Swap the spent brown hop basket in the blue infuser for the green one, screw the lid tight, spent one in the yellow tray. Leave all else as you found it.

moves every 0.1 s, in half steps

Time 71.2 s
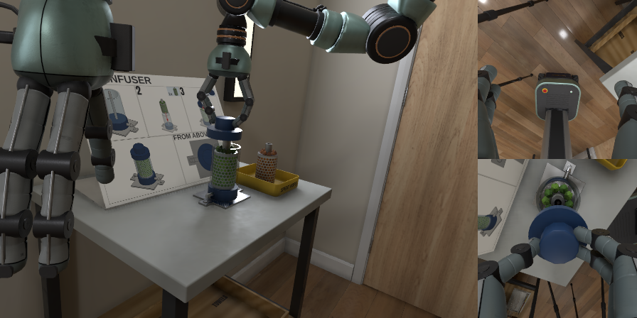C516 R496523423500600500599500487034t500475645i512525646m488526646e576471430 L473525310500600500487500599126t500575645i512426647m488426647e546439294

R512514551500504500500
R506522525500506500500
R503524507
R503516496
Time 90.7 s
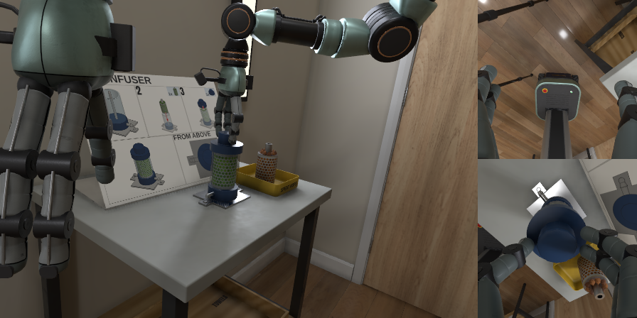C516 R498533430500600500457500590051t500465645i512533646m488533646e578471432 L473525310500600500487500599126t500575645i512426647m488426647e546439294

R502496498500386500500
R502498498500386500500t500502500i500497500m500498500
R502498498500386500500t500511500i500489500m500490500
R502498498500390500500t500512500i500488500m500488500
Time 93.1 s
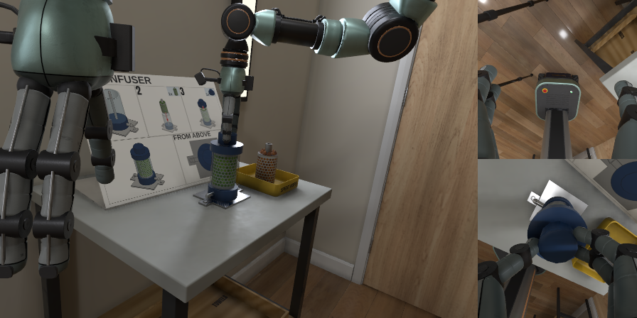C516 R498533430500600500506500600034t500473645i512525646m488525646e578471432 L473525310500600500487500599126t500575645i512426647m488426647e546439294

R502496500502538500500
R502496500500538500500
R502496500500540500500
R504496501500538500500
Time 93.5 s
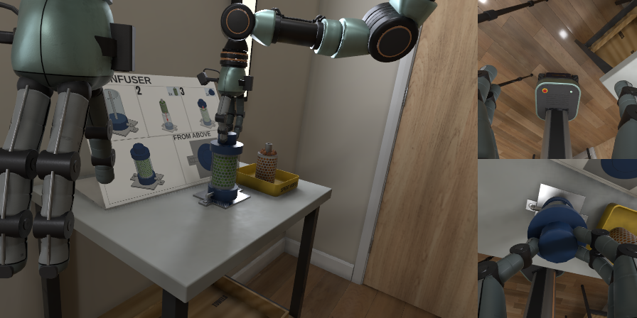C516 R498533430500600500533500595034t500473645i512525646m488525646e578471432 L473525310500600500487500599126t500575645i512426647m488426647e546439294

R504496501500530500500
R504496501500522500500
R502496498500500500500
hold
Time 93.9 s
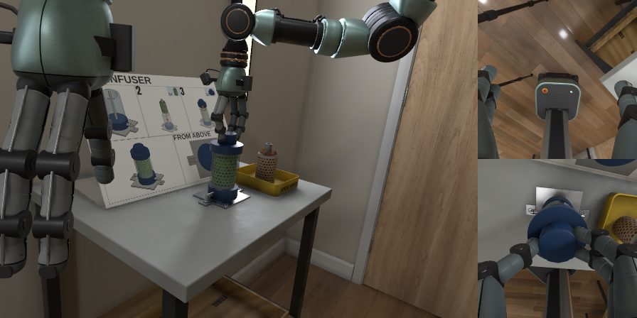C516 R498533430500600500543500590034t500474645i512525646m488525646e578471432 L473525310500600500487500599126t500575645i512426647m488426647e546439294

hold
hold
hold
R502496498500500500500t500524491i500482495m500482494
R502496498500498500500t500511497i500492498m500492498
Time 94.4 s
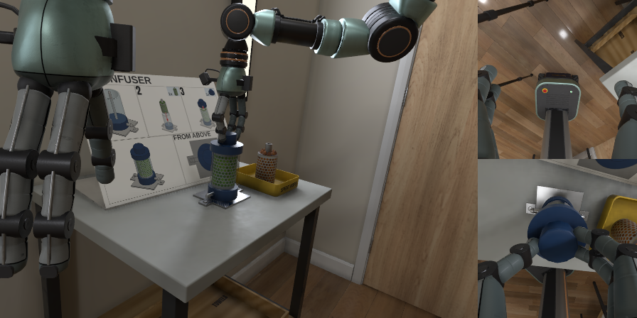C516 R498533430501600500541500591034t500473645i512525646m488525646e577471432 L473525310500600500487500599126t500575645i512426647m488426647e546439294

R502496498500500500500t500499500i500501500m500501500
R502492498500504502500t500498500i500502500m500502500
R502482498t500497500i500503500m500503500
R507466497t500497500i500503500m500503500
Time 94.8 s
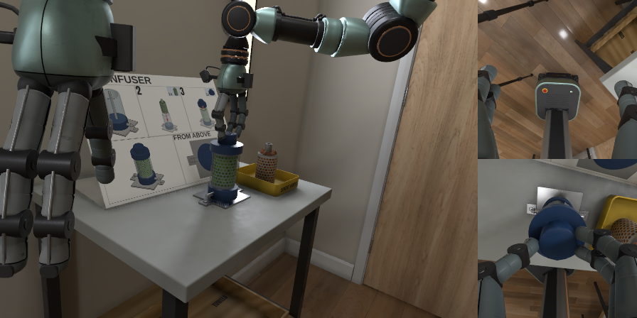C516 R498532430500600500542500591039t500471645i512527646m488527646e578471432 L473525310500600500487500599126t500575645i512426647m488426647e546439294

R518448487t500491500i500509500m500510500
R534438475t500483500i500517500m500518500
R554442464t500478500i500523500m500523500
R566452454i500518500
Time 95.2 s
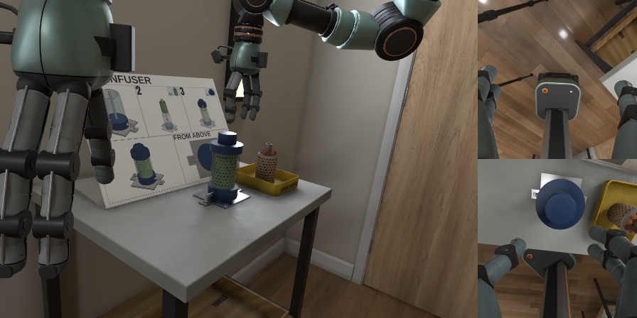C516 R504521426499600500542500591070t500455645i512542647m488543647e583469437 L473525310500600500487500599126t500575645i512426647m488426647e546439294

R557466460m500510500
R537480473
R518490487
hold
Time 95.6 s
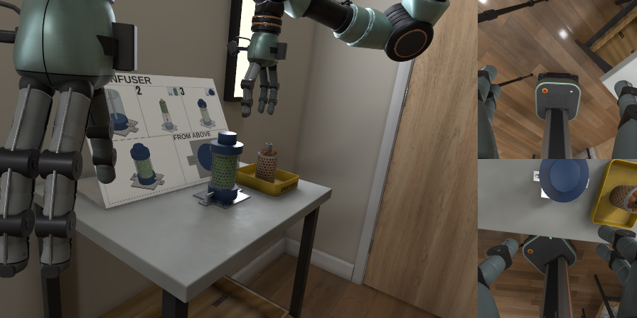C516 R512516420500600500542500591089t500446645i512553646m488552647e589469440 L473525310500600500487500599126t500575645i512426647m488426647e546439294

hold
hold
hold
hold
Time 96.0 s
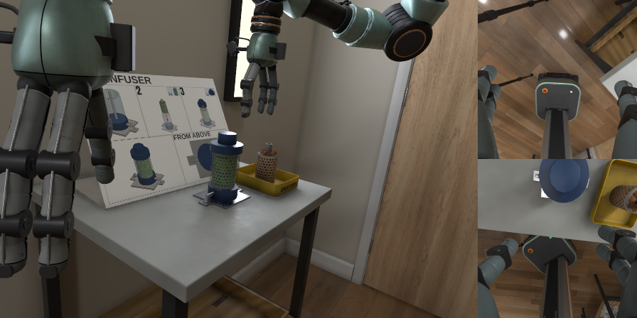C516 R512516420500600499542500591089t500446645i512553646m488552647e589469440 L473525310500600500487500599126t500575645i512426647m488426647e546439294

hold
hold
hold
hold
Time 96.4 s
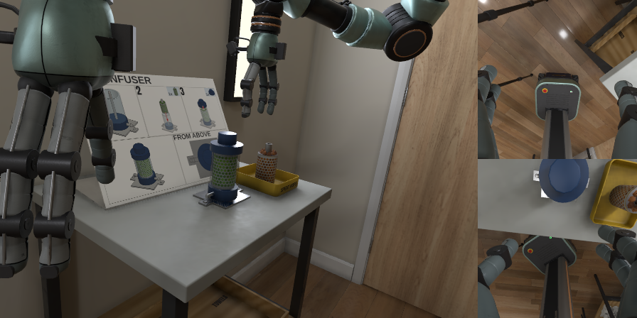C516 R512516420500600500542500591089t500446645i512553646m488552647e589469440 L473525310500600500487500599126t500575645i512426647m488426647e546439294

hold
hold
hold
hold
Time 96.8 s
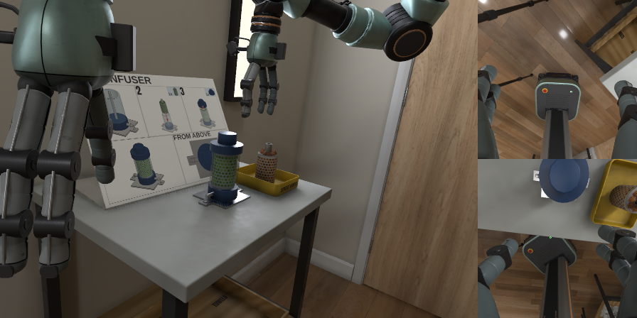C516 R512516420500600499542500591089t500446645i512553646m488552647e589469440 L473525310500600500487500599126t500575645i512426647m488426647e546439294

done
